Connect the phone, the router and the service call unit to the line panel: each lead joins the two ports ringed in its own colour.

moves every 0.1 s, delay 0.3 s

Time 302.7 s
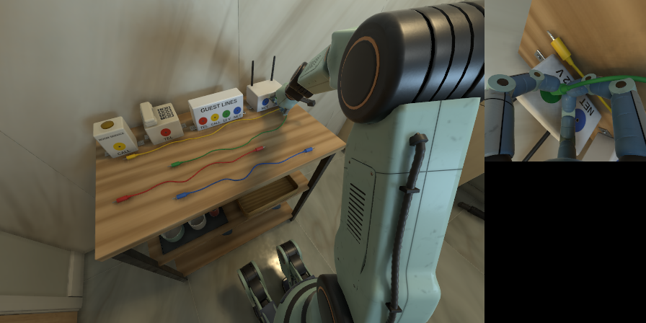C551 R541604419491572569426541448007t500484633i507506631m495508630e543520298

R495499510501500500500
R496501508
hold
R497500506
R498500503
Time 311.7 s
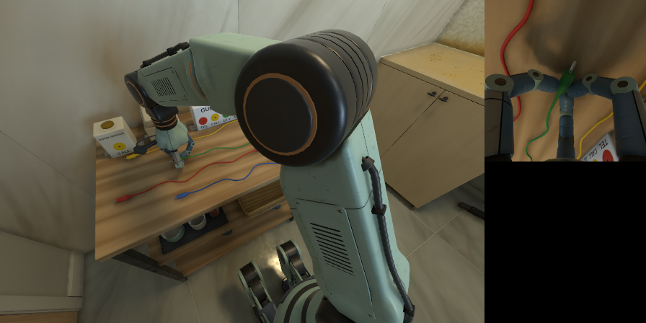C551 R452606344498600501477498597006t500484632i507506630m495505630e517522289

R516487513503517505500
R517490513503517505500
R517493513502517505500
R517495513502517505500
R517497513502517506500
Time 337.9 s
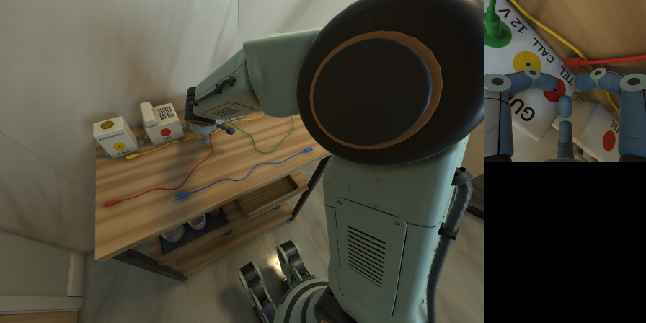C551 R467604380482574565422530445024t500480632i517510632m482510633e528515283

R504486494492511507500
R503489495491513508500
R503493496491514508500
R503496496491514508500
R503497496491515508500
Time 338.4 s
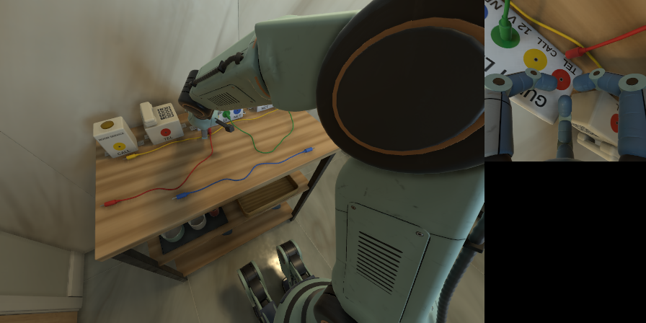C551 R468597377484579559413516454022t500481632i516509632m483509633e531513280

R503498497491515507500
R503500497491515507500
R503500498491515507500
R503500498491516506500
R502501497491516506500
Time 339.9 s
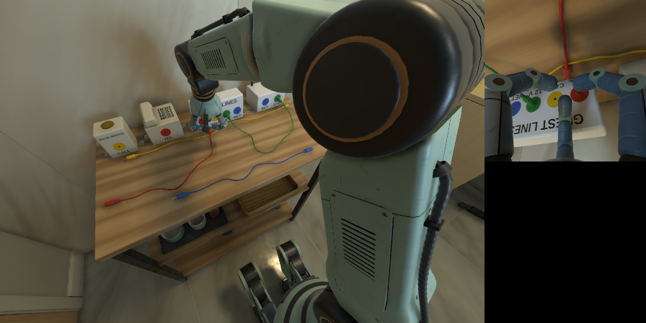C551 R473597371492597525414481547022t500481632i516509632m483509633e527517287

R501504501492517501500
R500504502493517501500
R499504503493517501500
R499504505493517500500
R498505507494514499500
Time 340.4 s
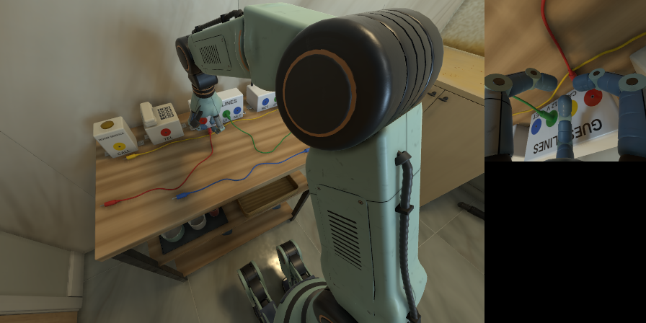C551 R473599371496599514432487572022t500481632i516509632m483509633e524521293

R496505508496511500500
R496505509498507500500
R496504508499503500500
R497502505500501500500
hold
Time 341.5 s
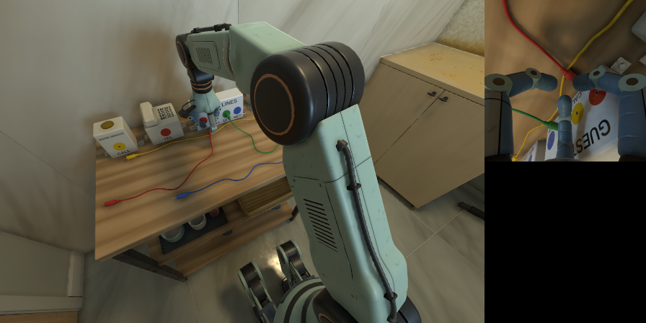C551 R471602376498600504455495589022t500481632i516509632m483509633e520528301

R500522503
R500518502
R500511500
R500506500
hold
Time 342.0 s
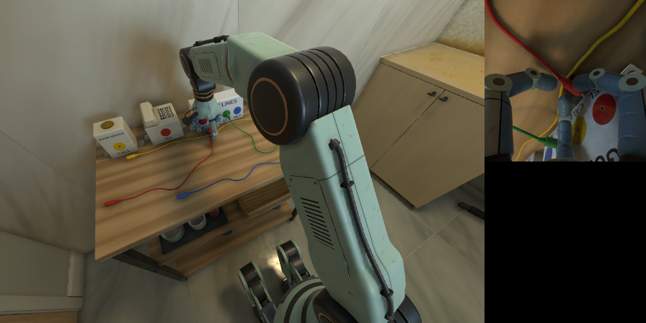C551 R471611377498600504455495589022t500481632i516509632m483509633e518531303

hold
hold
R500502500501500501500t500505500i496498500m505498499
R500501499504500502500
Ri496498500m505498500
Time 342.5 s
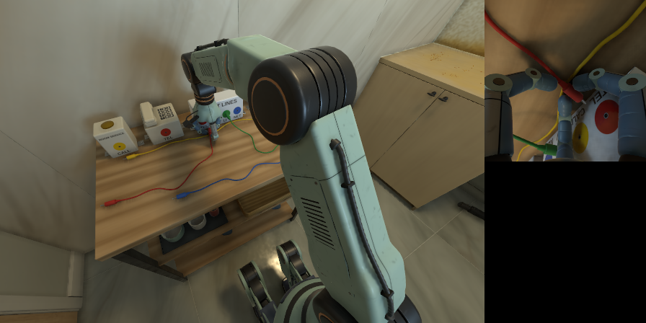C551 R471612377497600506455494589022t500481632i516509632m483509633e519530303

R500500500t500499500i500499500m500499500
Rt500503498i495497497m504498497
Rt500506496i491495494m508496494
Rt500508495i489494492m510495493
R500499500
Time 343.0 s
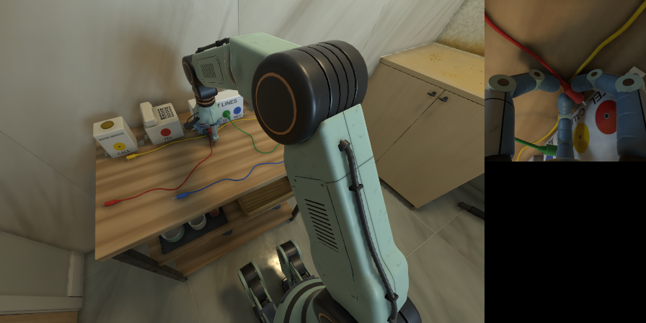C551 R471612377495599509455490589014t500485632i514508633m487507632e520528301

R501495498t500505498
R503490496500501500500t500502500i492496496m506500498
R509488490498504499500
R514488483496506498500i492495496
R518493478495507498500t500502499m506500497
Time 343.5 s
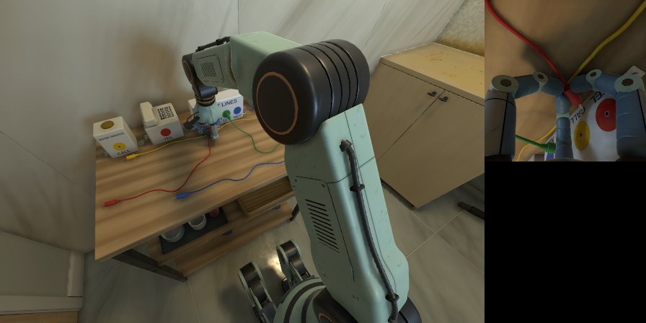C551 R472609376496600509457490590009t500489630i513508632m489503631e521527300

R520500475495507498500
R519504476495506498500i491495494
R516506478497504499500i491495495
R510506484498502499500
R506504490
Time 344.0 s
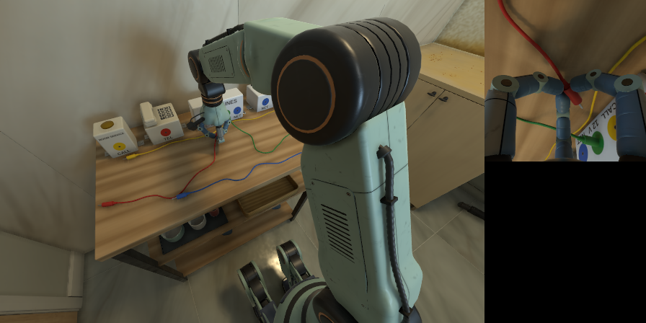C551 R481608365499600501467498594009t500489631i514508633m489503631e526520293

R502502496
hold
hold
R500503500
R500506499
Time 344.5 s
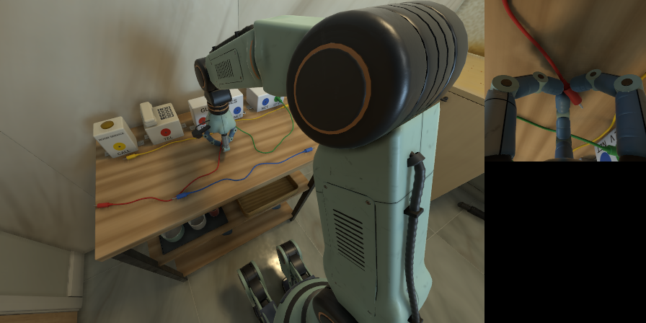C551 R484610360500600500468500595009t500489631i513508633m489503631e528518290

R500507500
R500506500
R500504500
R500501500
hold
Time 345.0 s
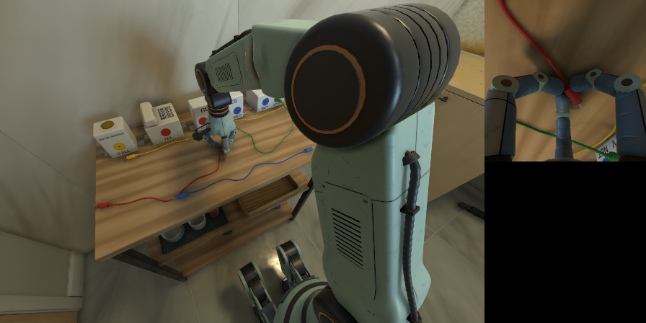C551 R484612359500600500468500595009t500489631i513508633m489503631e527519291

hold
R500499500t500501499i495497497m503500498
Rt500501500i499500500m501500500
Rt500498500i502501500m498501500
Rt500495500i504502500m496502500
R500499500t500489500i507504499m491507500
R500498500t500490501m492507501
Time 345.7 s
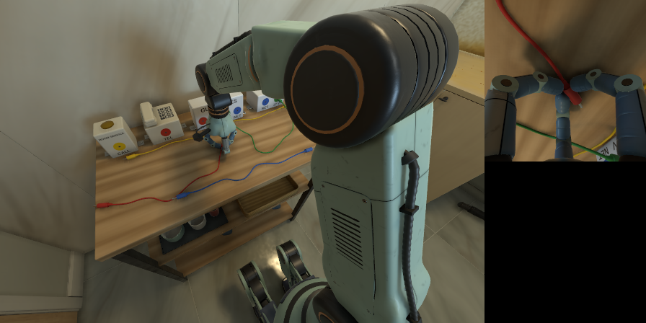C551 R484613360500600500468500595010t500489631i514508634m489503631e527519291

R500494500i503502499m495506501
R500488500500499500500
R499478501500496500500t500499501
R499470501500494500500m500501501
R499470501500490500500
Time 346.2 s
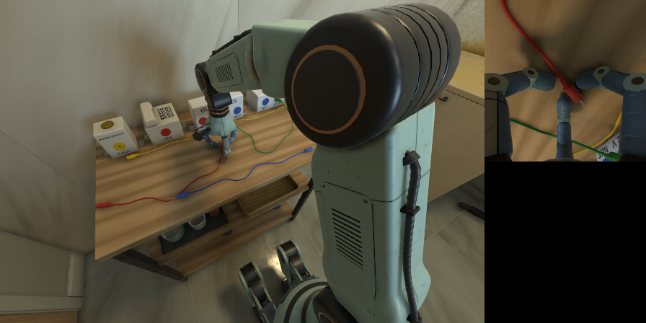C551 R484610360500600500468500595030t500477632i520512632m480510632e528518290

R499475501500486500500
R499482501500484500500
R499488502500482500500
R499492502500482500500
R499496502499483500500
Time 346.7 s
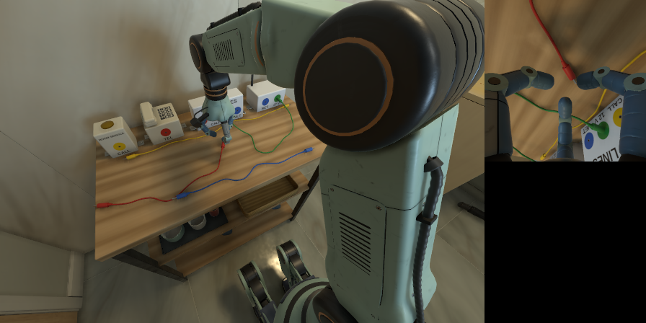C551 R484596360500600500451500587031t500477633i520512632m480511633e529516288

R498498501499482500500
R498500501500482500500
R499501501500482500500
R499502501500482500500
R499503502500482500500
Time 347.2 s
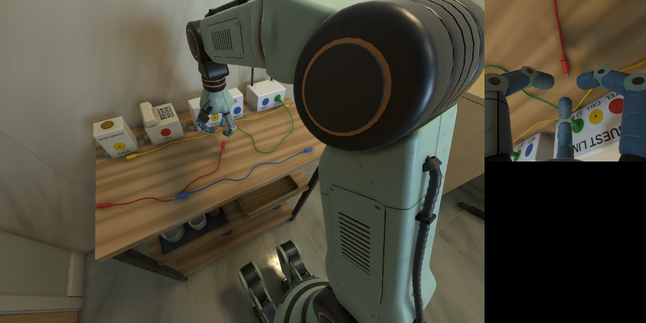C551 R483593361500600500422500563030t500477633i520512632m480511633e529517288

R499503501500483500500
R499503501500483500500
R498503501500482500500
R498503502500482500500
R499504501500483501500
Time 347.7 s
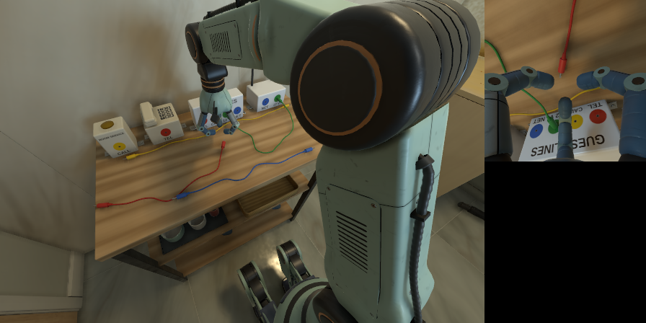C551 R483594361500600500407500537030t500477633i520512632m480511633e528518289

R499505501500485501500
R500505501500488500500
R500505501500492500500
R500504500500496500500
hold
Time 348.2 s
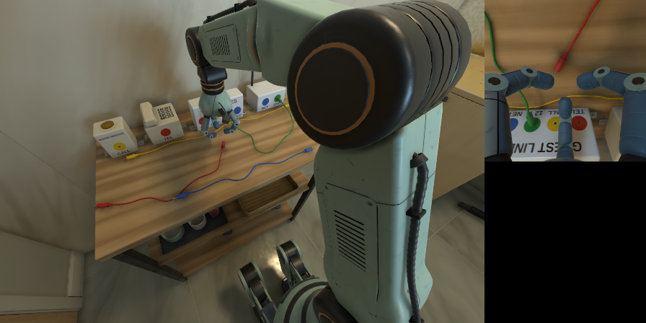C551 R482597362500600500400500506030t500477633i520512632m480511633e528518290

R499501500
hold
R500500500
hold
R501504499500499500500
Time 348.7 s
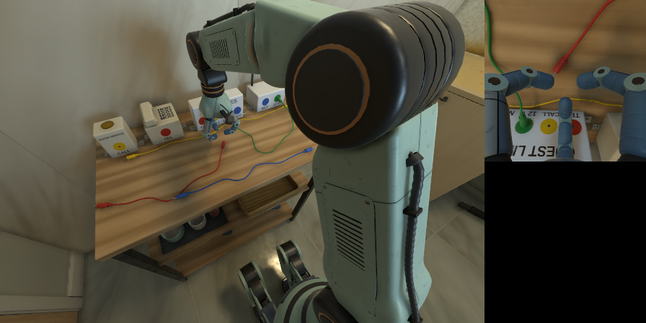C551 R482598362500600500400500500030t500477633i520512632m480511633e527518290

R502509498500498500500
R503517496500497500500
R503523495500496500500
R502525497
R501524499
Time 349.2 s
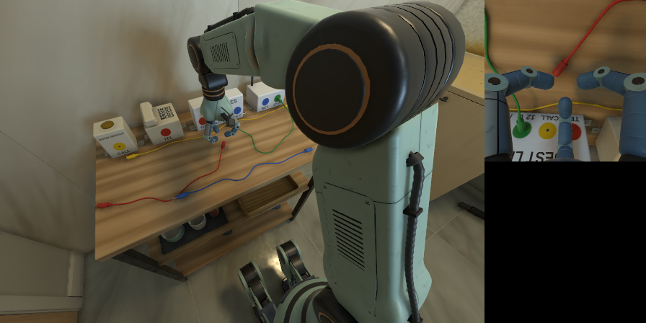C551 R483602361500600500400500497030t500477633i520512632m480511633e528518290

R500517500
R500510499
R500505499
R500502500
hold
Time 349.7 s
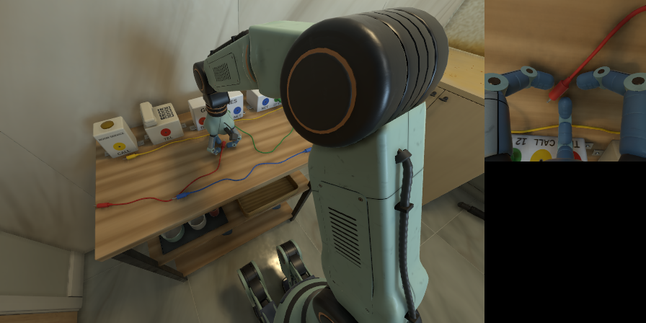C551 R483613360500600500400500495030t500477633i520512632m480511633e527520292

hold
Rt500505500i496498500m504498500
hold
Rt500505500i496498500m504498500
Rt500504500i496498500m504498500
Rt500503500i496498500m504498500
Rt500503500i496498500m504498500
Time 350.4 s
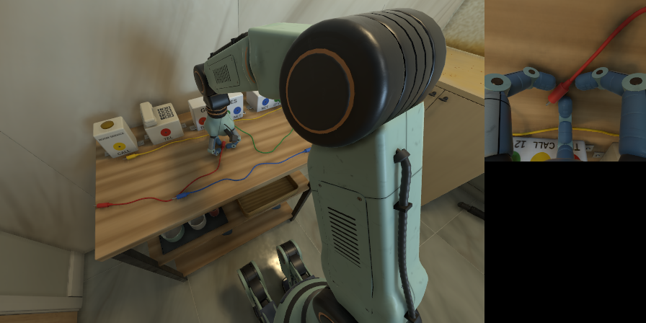C551 R483613361500600500400500495023t500481633i517510632m484510632e526520292

Rt500498500i496497500m499500500
Rt500500499i499499499m501499499
Rt500504497i495496496m506496496
Rt500509495i491494493m511493493
R500499500t500511494i488493491m513492491
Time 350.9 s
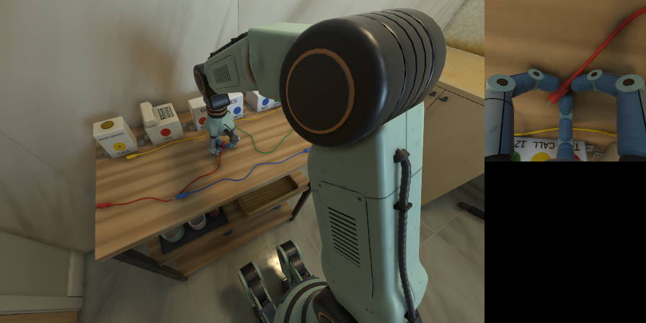C551 R483613360500600500400500495016t500483633i513508633m487508633e526520292

R500493500
R500485500501499500500t500510494i493494494
R498475501502497500500
R497468502504495500500t500508495i495495496m505493495
R496471502506492500500t500507497i497496498m503494497
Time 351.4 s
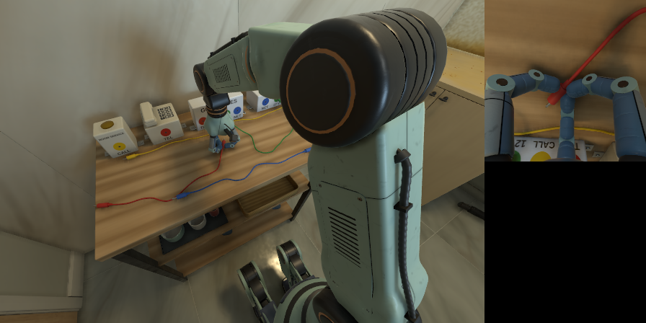C551 R483610360500600500400500495007t500485632i507507629m494508630e527519291

R494476503508488500500
R493484503510486500500i497495497m504494496
R493491503511486500500t500507496
R493497503511486499500
R493501504512485498500
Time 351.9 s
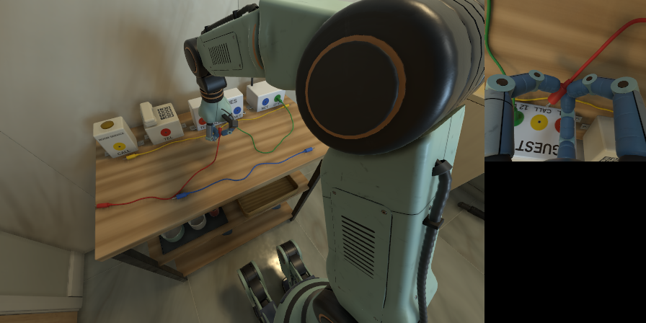C551 R481597362499599511402502480008t500485632i507507630m493508630e530515285

R492504505512485497500
R492507505512486497500
R491512507511487497500
R491516509510489497500
R491520510507491497500
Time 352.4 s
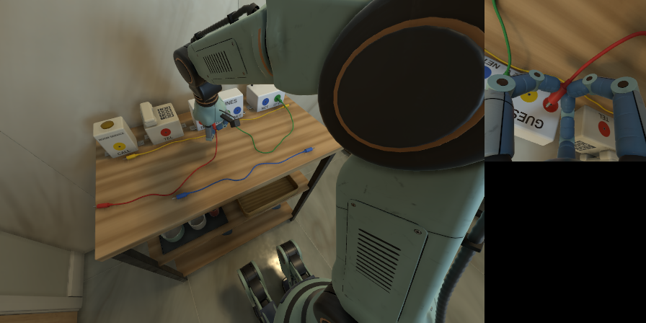C551 R477596365497595532411512455008t500485632i507507630m493508630e532513280

R491522511505494498500
R494519509503497499500
R497513506
R499506502
hold
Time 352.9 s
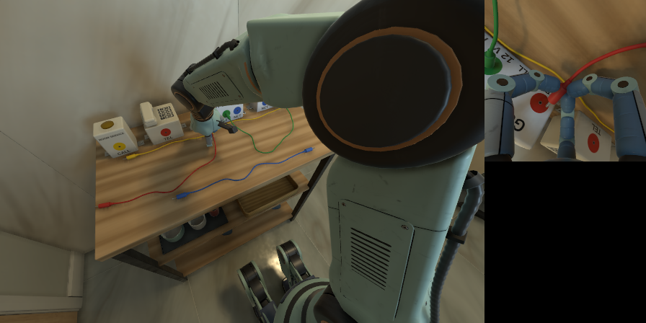C551 R472607371495589545421524443008t500485632i507507630m493508630e528515284

R500500500
hold
R500500501
R497500507502502502500
R494500514503504504500
R493501516502503503500
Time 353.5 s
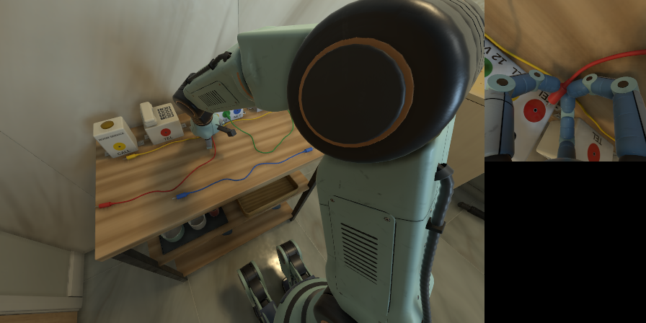C551 R471609372495589545421524443008t500485632i507507629m493508630e527516285

R493501514
R494500510
R496499507
R498498504
R499498502
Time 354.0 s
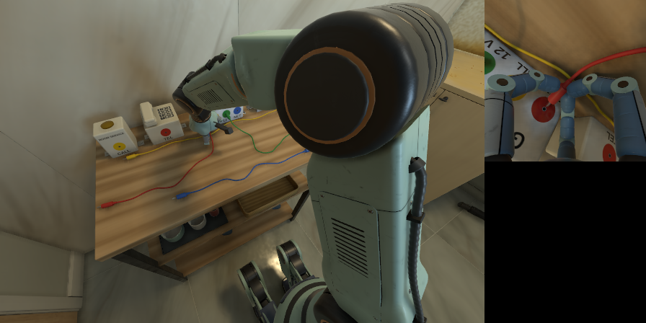C551 R468609378494588547418523447008t500485632i507507629m493508630e524519289

R499497501503499501500t500508495i495495496m505493495
R499495500505499503500t500509494i493494494m506492494
R499493499507499504500t500510493i492493493m506492493
R498492500509498505500
R497492500509498505500t500510494
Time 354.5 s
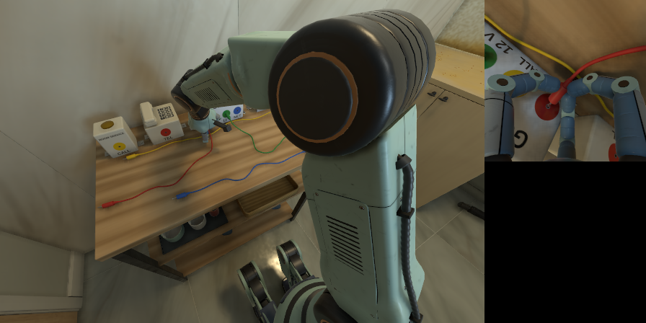C551 R467608379492586550418523448008t500485632i508507630m494508630e524518288

R497492501509498505500m505491493
R498495502508498504500
R498497502505498503500
hold
R498499502501500500500
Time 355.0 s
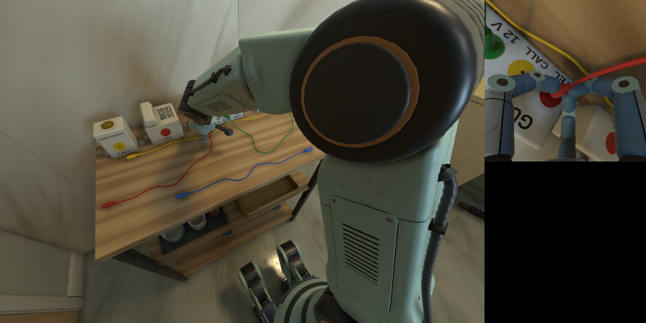C551 R467605380484577562418524449008t500485632i508507629m495508630e528515284

hold
hold
R498500503t500511493i490493493m506490492
R497500506t500512492i489493492m507489491
R496499508
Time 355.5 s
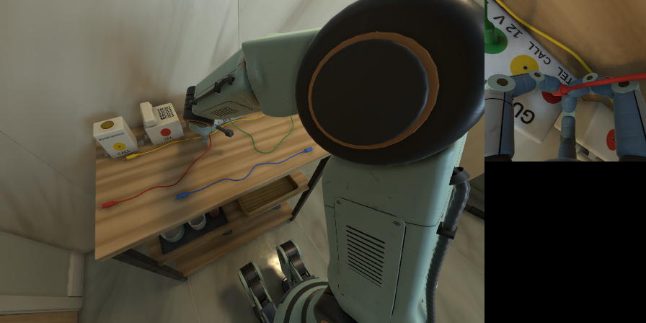C551 R466604380483575564418525449008t500485632i508506629m495508630e528515284

R495499509m507488491
R494499509i489492492m508490491
R495500508
hold
hold
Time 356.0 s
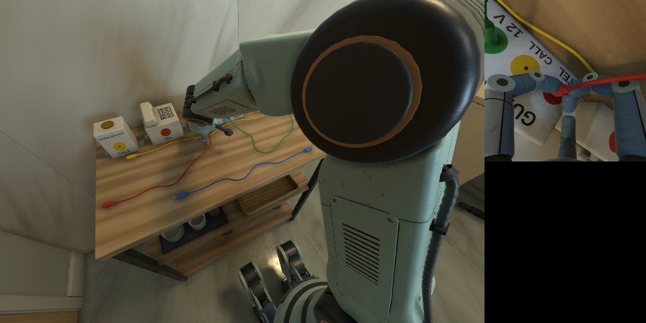C551 R466604382483575564418525449007t500485632i509506629m496508629e527516285

R498500502
R499499499
R500499498
R501499497
hold
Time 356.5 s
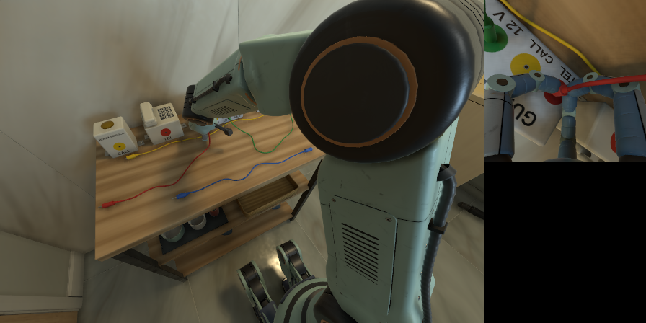C551 R466604381483574565418525449007t500485632i508506629m496508630e527516285

hold
Rt500510494i492494494m507493493
Rt500503498i497498498m502497498
R500498498t500499500i501500500m499500500
Rt500497500i503501500m497502500
R501499498t500495500i505502500m496503500
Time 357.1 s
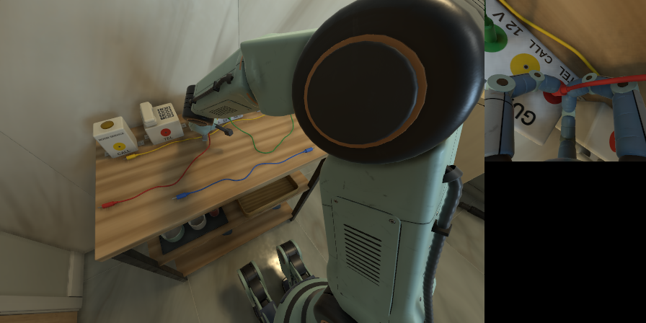C551 R466604381483575564418525449007t500485632i508506630m495508630e528515284

R502498497t500484500i516509501m482508501
R501494497t500482506i527514514m472512514
R498488496498501500500t500469513i530516515m464516516
R492481489494504501500t500469512i535519513m467516512
R484476481491506502500t500462507i534519505m450525504
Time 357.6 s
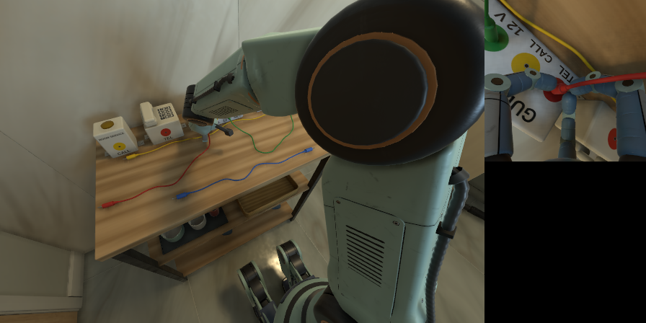C551 R466603380483574564418525449028t500474633i517511631m486513631e528515283

R477482475487508502500t500471503i527516502m463518500
R473486472485510502500t500479500i518510500m479511499
R471491472484510502500t500490499i508505499m495502500
R470494473484511501500
R470497474484511500500
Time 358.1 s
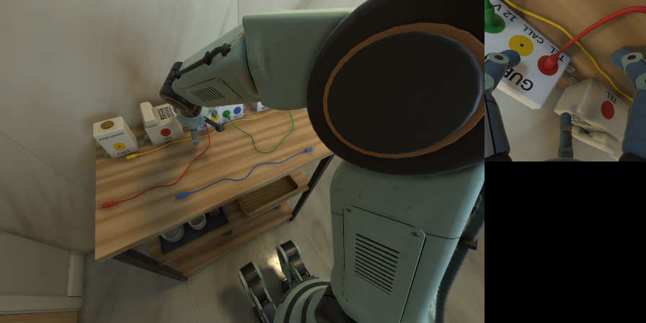C551 R457593369487585551411513456142t500422647i568539647m428542646e527514281

R470499475484511500500
R471500475485512499500
R468502473485511498500m501504500
R466505472484510498500m505512500
R464506470484508497500m511522502
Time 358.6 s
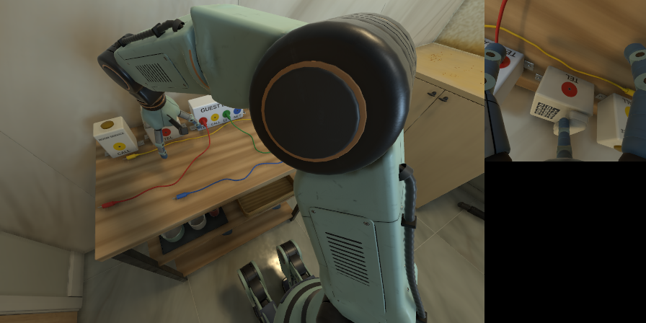C551 R442591354495596527403502476142t500418646i571541646m423528646e514521286

R458510465483504495500m514524503
R452513461482499495500m518525504
R495502499501498499500m525525506 B500500500
R502504504m532524509
Rm529521506
